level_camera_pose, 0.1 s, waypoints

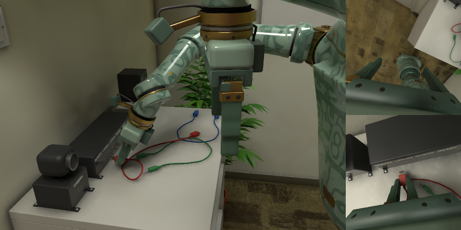R -153 443 729, -45 89 9, 21 0 98, 17. L 62 191 391, 0 100 0, 2 0 100, 110. Base. Camera 1280, -2 41 91, 100 4 0
R462611432455589509521500598017 L516548348500600500502500600110 B500500500

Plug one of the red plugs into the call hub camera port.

R462611433455589510522500598000
